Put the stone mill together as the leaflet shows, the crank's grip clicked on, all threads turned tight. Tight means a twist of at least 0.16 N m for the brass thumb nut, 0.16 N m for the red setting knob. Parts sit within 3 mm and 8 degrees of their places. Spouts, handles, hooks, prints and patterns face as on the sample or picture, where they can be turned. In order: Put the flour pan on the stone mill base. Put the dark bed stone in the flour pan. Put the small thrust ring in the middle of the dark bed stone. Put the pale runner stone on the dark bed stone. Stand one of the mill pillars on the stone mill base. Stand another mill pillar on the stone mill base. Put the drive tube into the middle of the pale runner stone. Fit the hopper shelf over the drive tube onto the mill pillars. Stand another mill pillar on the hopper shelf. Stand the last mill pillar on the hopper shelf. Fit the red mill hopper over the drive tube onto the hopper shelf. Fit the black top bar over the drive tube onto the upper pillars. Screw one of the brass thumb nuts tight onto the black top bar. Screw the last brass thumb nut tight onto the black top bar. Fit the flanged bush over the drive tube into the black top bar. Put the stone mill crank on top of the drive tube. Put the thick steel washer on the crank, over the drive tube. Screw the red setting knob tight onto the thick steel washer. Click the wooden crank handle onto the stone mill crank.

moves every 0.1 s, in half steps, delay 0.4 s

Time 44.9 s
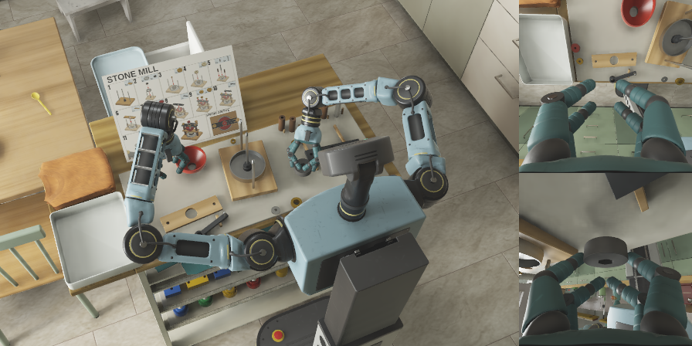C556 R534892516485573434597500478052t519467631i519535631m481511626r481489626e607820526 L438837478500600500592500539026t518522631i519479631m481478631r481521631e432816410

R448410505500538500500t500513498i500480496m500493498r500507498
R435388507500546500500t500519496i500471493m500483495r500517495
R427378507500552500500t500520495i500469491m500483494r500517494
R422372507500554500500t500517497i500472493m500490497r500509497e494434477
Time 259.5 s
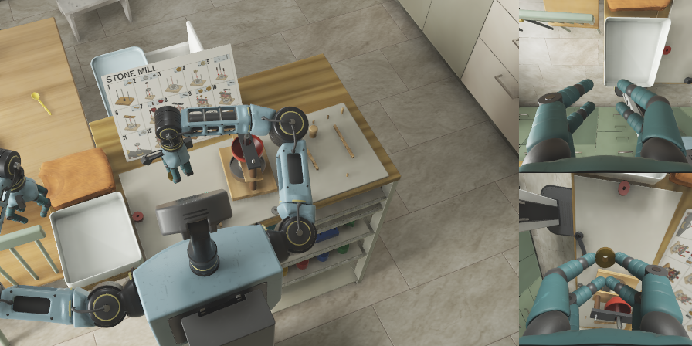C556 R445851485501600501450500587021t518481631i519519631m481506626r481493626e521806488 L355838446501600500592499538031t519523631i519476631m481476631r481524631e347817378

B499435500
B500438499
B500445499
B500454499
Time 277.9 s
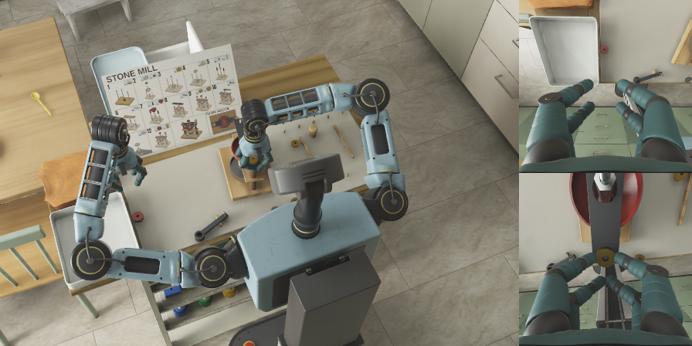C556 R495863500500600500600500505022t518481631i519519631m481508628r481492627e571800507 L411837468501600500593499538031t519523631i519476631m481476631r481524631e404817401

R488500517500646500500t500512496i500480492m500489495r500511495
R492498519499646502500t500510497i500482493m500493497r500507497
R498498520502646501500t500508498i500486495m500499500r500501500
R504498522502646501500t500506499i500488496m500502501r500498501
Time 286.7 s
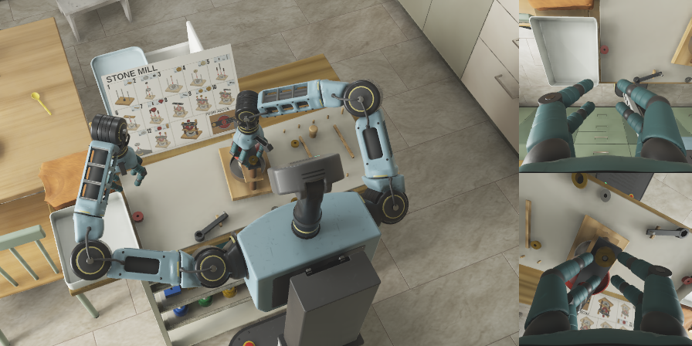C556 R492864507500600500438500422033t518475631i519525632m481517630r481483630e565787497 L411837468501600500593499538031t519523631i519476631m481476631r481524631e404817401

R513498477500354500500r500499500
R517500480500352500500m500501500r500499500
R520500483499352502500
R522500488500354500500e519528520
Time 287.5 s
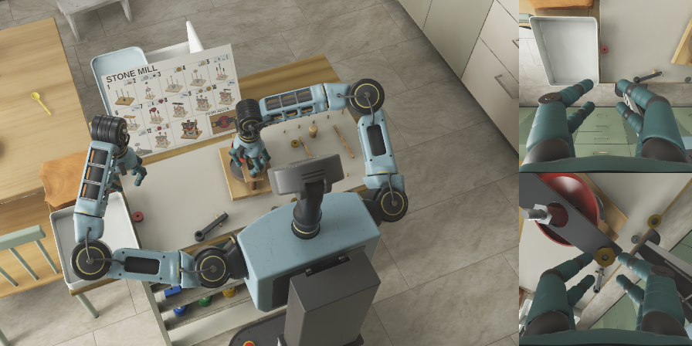C556 R493864500500600500593500463033t518476631i519525631m481524631r481476631e569799506 L411837468501600500593499538031t519523631i519476631m481476631r481524631e404817401

R524500511500354500500
R518500516500354500500e517528513
R515500519500352500500e514524510
R511500520500352500500
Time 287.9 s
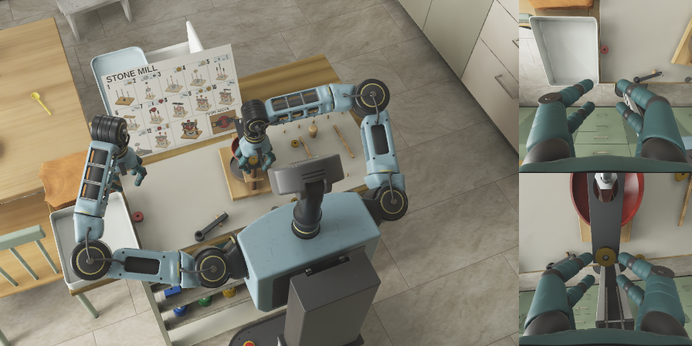C556 R497864500500600500588500547033t518476631i519525631m481524631r481476631e574804509 L411837468501600500593499538031t519523631i519476631m481476631r481524631e404817401

R504498520500352500500
R500500521500354500500
R496500522500354500500
R492500519500358500500t500506499i500496500m500495500r500505500e488518505
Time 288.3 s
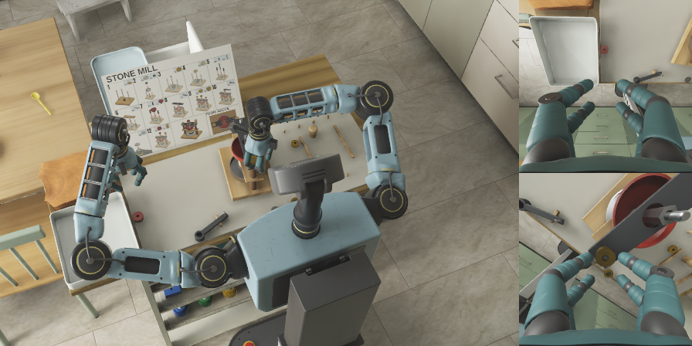C556 R500864503500600500520500598033t518476631i519525631m481524631r481476631e576808511 L411837468501600500593499538031t519523631i519476631m481476631r481524631e404817401

R492498514502376501500
R491498508502408501500t500505500i500496500
R498498501500466500500i500496500m500497500r500503500
R506500495500524500500t500502499i500496499m500496499r500505499
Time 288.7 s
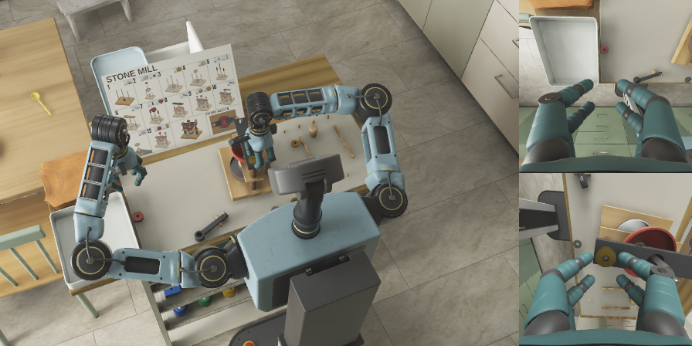C556 R499864507500600500438500579031t518477631i519524631m481524631r481477631e575813513 L411837468501600500593499538031t519523631i519476631m481476631r481524631e404817401

R514500489500580500500t500508497i500488496m500488496r500513496
R515500484499618502500t500514494i500480492m500480491r500520491
R515498479499638502500i500479492m500482492r500518492e512480495
R511498478500646500500t500515495i500478491m500487494r500512494e507472492
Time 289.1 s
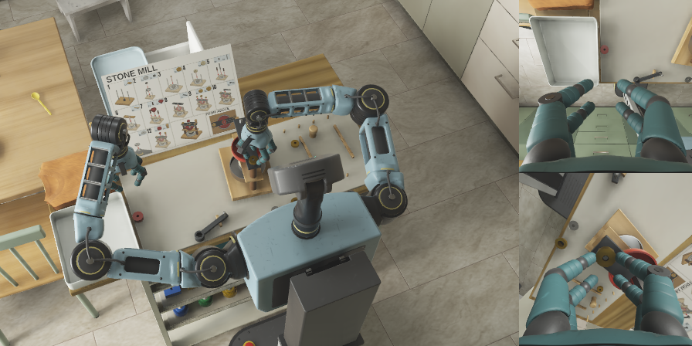C556 R498864508500600500417500556024t518481631i519520631m481519631r481482631e574814513 L411837468501600500593499538031t519523631i519476631m481476631r481524631e404817401

R505498476500646500500t500513496i500480493m500493498r500507498
R501498475500648500500t500512496i500482493m500494498r500505498
R497498476500648500500t500511497i500484495m500496499r500504499
R492498479500648500500t500508498i500487496m500499500r500501500e487472488
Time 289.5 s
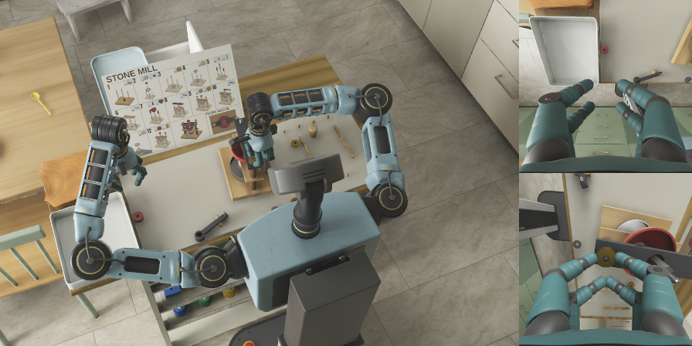C556 R500864505500600500477500597020t518482630i519519630m481506626r481494626e576811512 L411837468501600500593499538031t519523631i519476631m481476631r481524631e404817401

R489498482499646502500t500506498i500491497m500503501r500497501e483470487
R486500485499646502500t500504499i500493498m500505502r500495502e477470485
R482500490499646502500t500503499i500495498m500506502r500494502e477470485
R481500494500648500500t500502500i500496499m500506502r500494502
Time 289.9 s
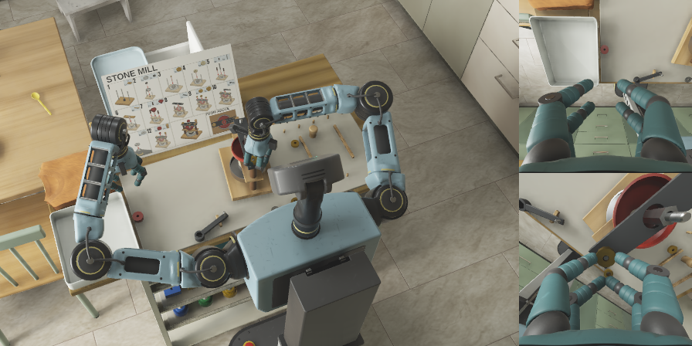C556 R499864501500600500560500580021t518482631i519519631m481507627r481494627e575806510 L411837468501600500593499538031t519523631i519476631m481476631r481524631e404817401

R482500499500648500500
R482498503500648500500t500503499i500495499m500502501
R483498509500646500500t500504499i500494499m500499500r500501500
R485500514500646500500e479474479
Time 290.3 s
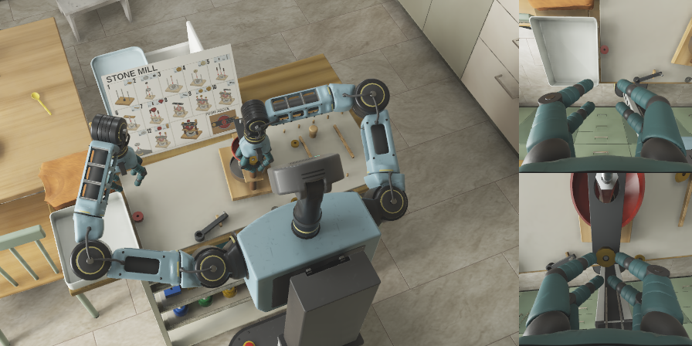C556 R495864500500600500600500506022t518481631i519520631m481512629r481488629e571801508 L411837468501600500593499538031t519523631i519476631m481476631r481524631e404817401

R488500517499646502500t500506498i500493498m500497499r500503499e482472478
R494500519499648502500m500498499r500502499e484470476
R498498520500648500500t500504499i500495498m500501500r500499500
R504498520500646500500i500496499m500502501r500498501
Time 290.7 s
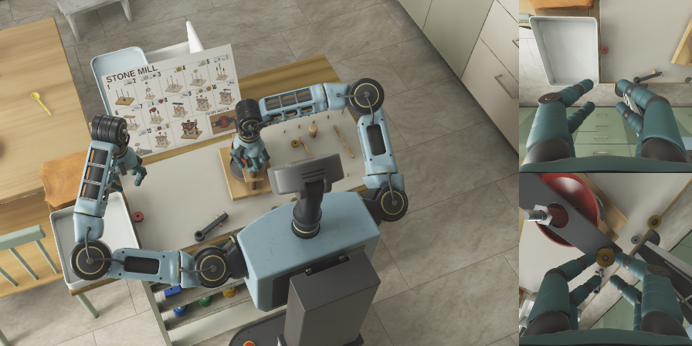C556 R492864501500600500569500427022t518481631i519520631m481513630r481487630e567797505 L411838468501600500593499538031t519523631i519476631m481476631r481524631e404817401

R509498519500646500500
R513500519500646500500t501505499i500494499m500499500r500501500
R518500516500646500500m500499500r500501500
R521500513500642500500t501504499i499495499m500500499r500500499
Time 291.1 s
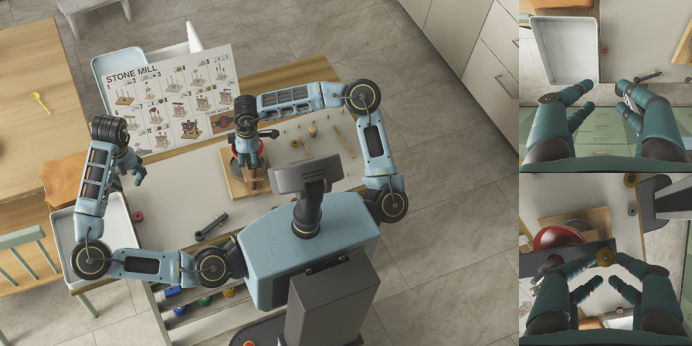C556 R491864505500600500488500401022t518481631i519520631m481513629r481488629e565791501 L411837468501600500593499538031t519523631i519476631m481476631r481524631e404817401

R520498508500622500500t500503499i499496499m500502500r500498500
R516498503500596500500i499497499
R512500502500558500500t500502499m500503501r500497501
R506500500502528501500t500504499i499494498m500499500r500501500
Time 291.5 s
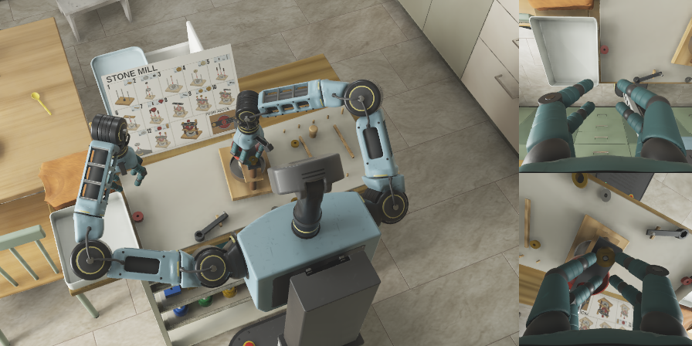C556 R493864508500600500417500445022t519481631i519520631m481513630r481488630e566787497 L411837468501600500593499538031t519523631i519476631m481476631r481524631e404817401

Rt500507498i499490497m500495499r500505499
Rt500509497i499487495m500491496r500509496
R502498499500500500500m500492497r500508497
R502498499500496500500t500506498i500492497m500498499r500502499
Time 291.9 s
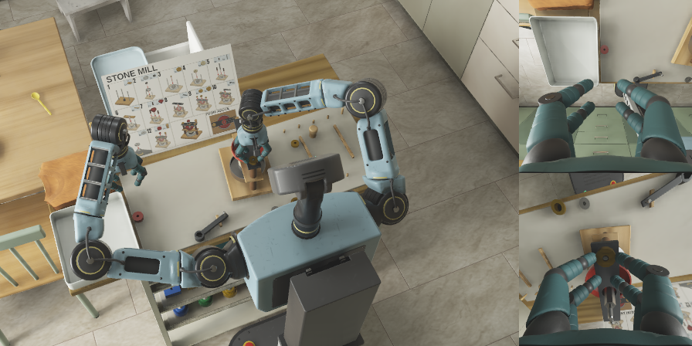C556 R495864509500600500401500485023t518481631i519520631m481515630r481486630e566784494 L411837468501600500593499538031t519523631i519476631m481476631r481524631e404817401

R499498498500476500500t500502499i500497499m500503501r500497501
R495498496500450500500t500499500i500501500m500506502r500494502
R490498493500414500500t500496500i500503500m500507502r500493502
R486500490500384500500t500495500i500505500m500508501r500492501
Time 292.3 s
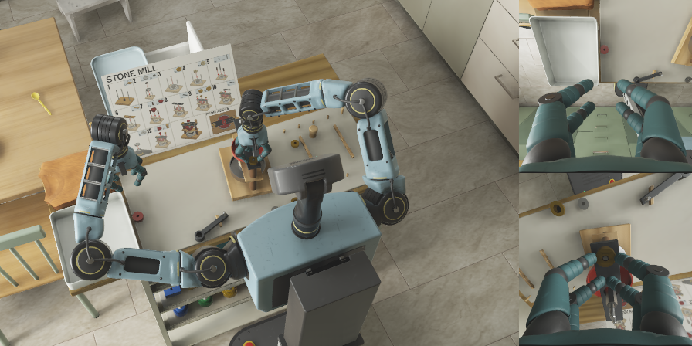C556 R495864509500600500401500486021t518481631i519519631m481508627r481493627e566783494 L411837468501600500593499538031t519523631i519476631m481476631r481524631e404817401

R486500485500366500500t500494500i500506500m500510501r500490501
R489500482500360500500t500498500i500502500m500509501r500491501e495530524
R494500479500358500500m500507501r500493501e498528520
R497500476500358500500m500504501r500496501
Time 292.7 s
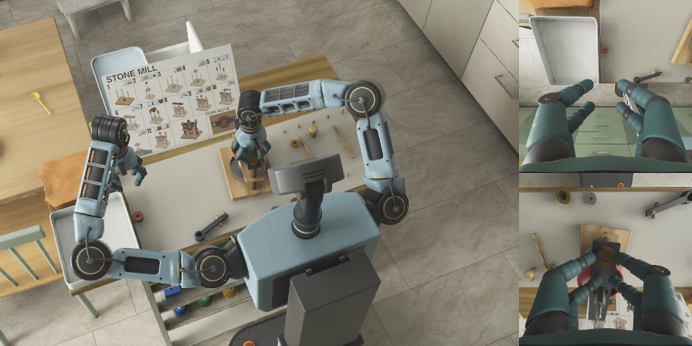C556 R493864508500600500416500446028t518478631i519522631m481514629r481486629e566787497 L411837468501600500593499538031t519523631i519476631m481476631r481524631e404817401

R501500475500358500500r500497501
R505498476500358500500
R511498478500358500500
R517500480500358500500
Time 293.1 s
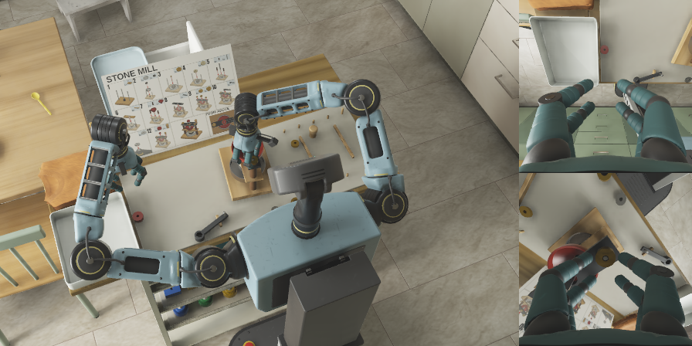C556 R491864505500600500485500401033t518476631i519524631m481523630r481478630e566792501 L411838468501600500593499538031t519523631i519476631m481476631r481524631e404817401

R520500483500358500500e517524520
R523500486500360500500e520524518
R524500490500360500500e520524517
R525500495500358500500e522528517
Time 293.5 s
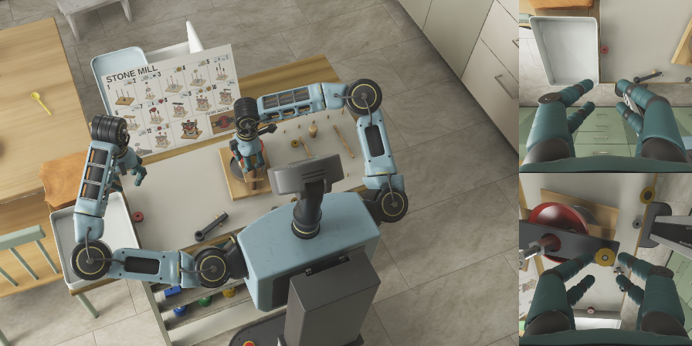C556 R492864501500600500564500423032t518476631i519524631m481524631r481476631e567797504 L411837468501600500593499538031t519523631i519476631m481476631r481524631e404817401

R525500501500358500500e522530517
R525498506500358500500e522530517
R522498509500358500500e518530516
R519500512500358500500e516530515
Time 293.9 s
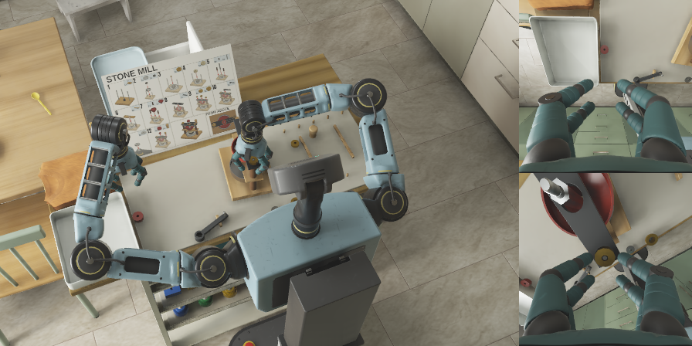C556 R495864499500600500600500497032t518476631i519524631m481524631r481476631e571801507 L411838468501600500593499538031t519523631i519476631m481476631r481524631e404817401

R516500515500358500500e513528512
R513500519500362500500t500505500i500496500m500496500r500504500
R509500517500382500500
R507500512500410500500i500496500r500504500
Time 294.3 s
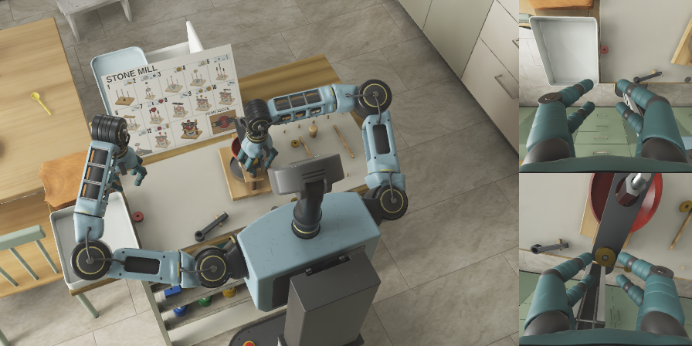C556 R498864501500600500576500565032t518476631i519524631m481524631r481476631e574804510 L411837468501600500593499538031t519523631i519476631m481476631r481524631e404817401

R503498503500466500500t500501500i500499500m500500501r500501500
R502498494500520500500t500505498i500492498m500493498r500508498
R500498487500574500500t500511496i500483494m500484494r500516494
R497500482500608500500t500512496i500481493m500482493r500517493e492478491
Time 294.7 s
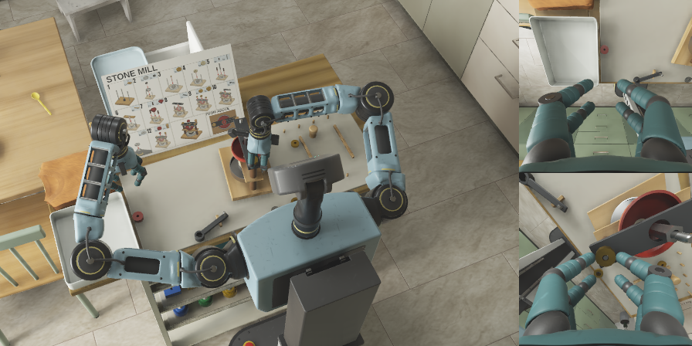C556 R500864504500600500503500600026t518479631i519522631m481520631r481479631e577810512 L411837468501600500593499538031t519523631i519476631m481476631r481524631e404817401

R494500479500626500500i500481492r500513494e489472488
R491498481500632500500t500513495i500479491m500492496r500508496
R486498483500634500500
R483498487500634500500r500506498
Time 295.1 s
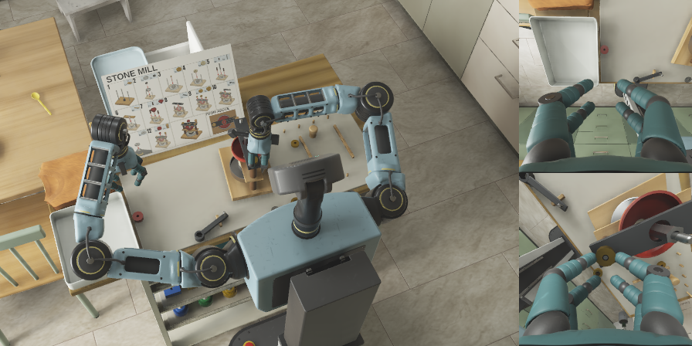C556 R500864503500600500531500595022t518481630i519520631m481508627r481492627e576809511 L411837468501600500593499538031t519523631i519476631m481476631r481524631e404817401

R481498492500634500500m500495498
R483498495500634500500e477472485
R481498501502634501500e478470483
R482498503502634501500e479470481
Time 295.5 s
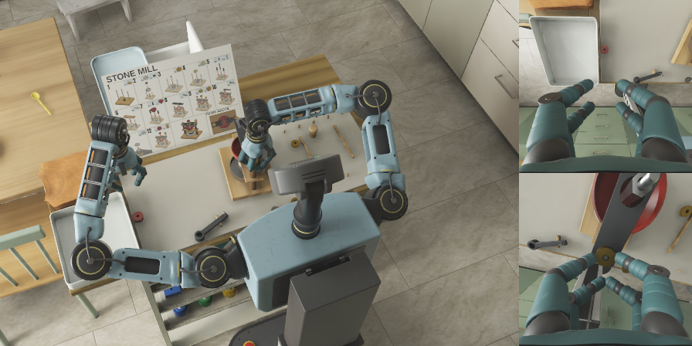C556 R497864500500600500589500545021t518482630i519519630m481506626r481494626e573804509 L411837468501600500593499538031t519523631i519476631m481476631r481524631e404818401

R485498508502634501500e480474482
R486498512500634500500e480476482
R489498515499634502500
R493498517500630500500
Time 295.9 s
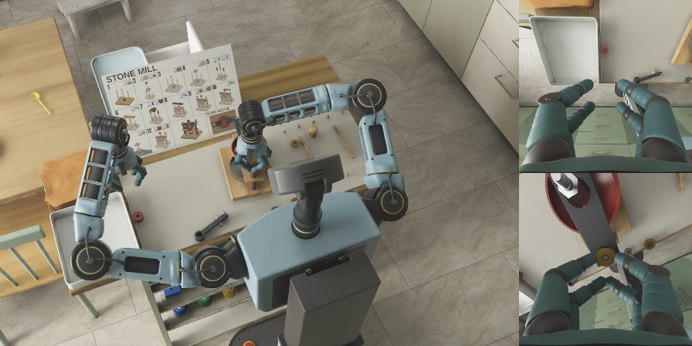C556 R494864500500600500594500467021t518482630i519519630m481506626r481494626e569799507 L411837468501600500593499538031t519523631i519476631m481476631r481524631e404817401

R497498516502612501500
R500498513500586500500
R504498507500552500500
hold
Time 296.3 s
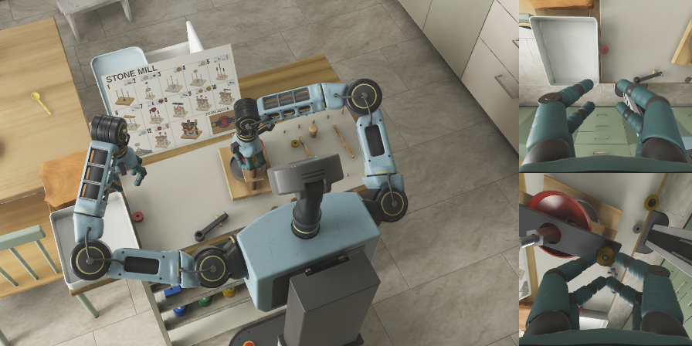C556 R491864502500600500543500410022t518481630i519519630m481506626r481494626e567795503 L411837468501600500593499538031t519523631i519476631m481476631r481524631e404817401

hold
R507498498
R507498498502500501500
hold
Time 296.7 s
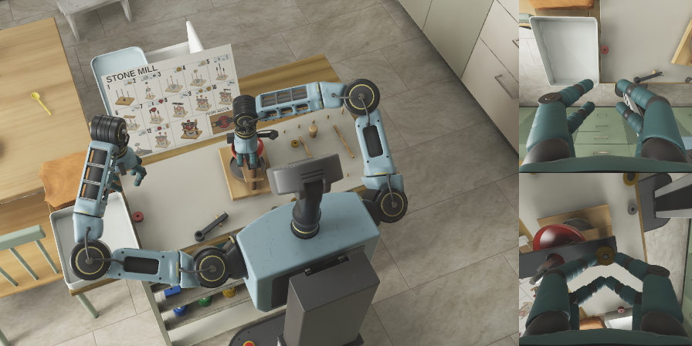C556 R490864504500600500505500400021t518482630i519519630m481506626r481494626e566794502 L411838468501600500593499538031t519523631i519476631m481476631r481524631e404817401

hold
R506498500500516500500t501515494i499477490m500491495r500509495
R508498502500536500500t501518493i499473487m500487493r500513493
R508498507500562500500t501518492i499472486m500486492r500513492
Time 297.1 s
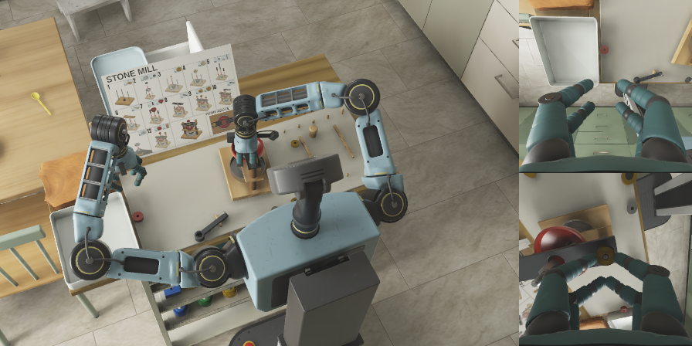C556 R490864504500600500504500400021t518482630i519519630m481506626r481494626e566793502 L411838468501600500593499538031t519523631i519476631m481476631r481524631e404817401

R510498509500578500500t501521491i499470485m500484491r500515491
R507498511500578500500t501518494i499473488m500487494r500512494
R506498508500564500500t501515495i499477490m500491496r500508496e493486488
R503498503500540500500t501517494i499474488m500488494r500511494e495490490
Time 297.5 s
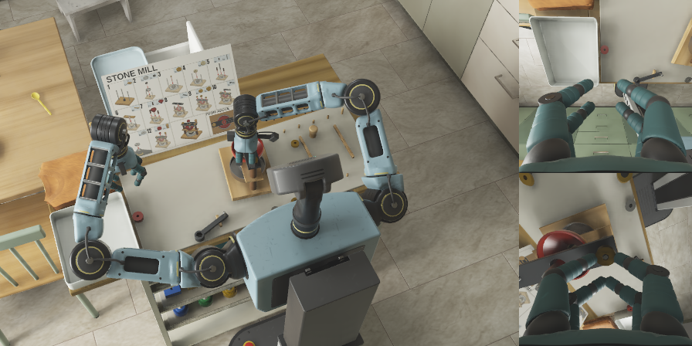C556 R490864505500600500486500401020t518482630i519518630m481506626r481495626e566792501 L411838468501600500593499538031t519523631i519476631m481476631r481524631e404817401

Rt501519492i499471486m500486492r500514492
Rt500520492i499470485m500484491r500516491
Rt500520491i499470485
Ri499470485
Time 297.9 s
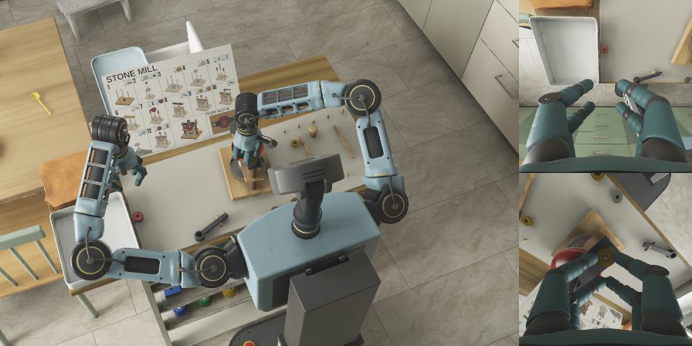C556 R491864507500600500449500414020t518482630i519518630m481506626r481494626e565790499 L411837468501600500593499538031t519523631i519476631m481476631r481524631e404817401

R502500499500502500500i499470485
R504500499500512500500i499470485
R504498501500522500500i499470485
R506498502500530500500i499470485
R506498502500532500500i498470485
R506500502499524502500i498470484
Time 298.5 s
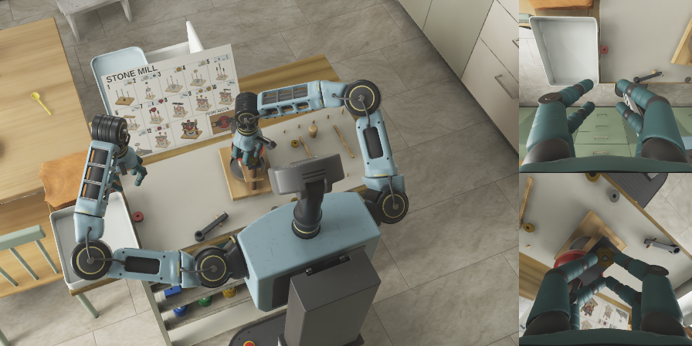C556 R491864507500600500447500415019t518482630i519518630m481505626r481495626e565790499 L411837468501600500593499538031t519523631i519476631m481476631r481524631e404817401

Ri498470484
R502498499i498470484
R502498499500502500500t501520492i498470484
Ri498470484
